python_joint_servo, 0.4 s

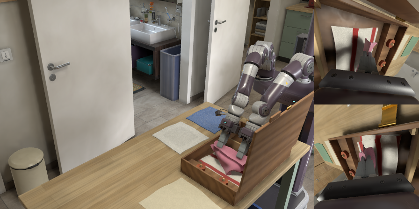R joints -17 52 17 60 -25 22 -51, 671 -36 94, 52 0 -85, -85 1 -52, 4. L joints -13 57 4 73 -25 16 -56, 674 72 95, 53 0 -85, 85 -2 53, 3. Torso joints 771. Base. Camera 1715 618 953, -61 -63 -47, -72 70 0
right.servo_j([-0.303, 0.911, 0.305, 1.054, -0.444, 0.378, -0.887])
right.gripper.move(0.004)
left.servo_j([-0.231, 0.986, 0.070, 1.282, -0.434, 0.282, -0.972])
left.gripper.move(0.003)
torso.move(0.771)
base.move(0.000, 0.000, 0.000)

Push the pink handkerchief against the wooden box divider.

right.servo_j([-0.310, 0.903, 0.319, 1.112, -0.365, 0.395, -0.941])
right.gripper.move(0.002)
left.servo_j([-0.233, 0.989, 0.078, 1.331, -0.318, 0.314, -1.072])
left.gripper.move(0.005)
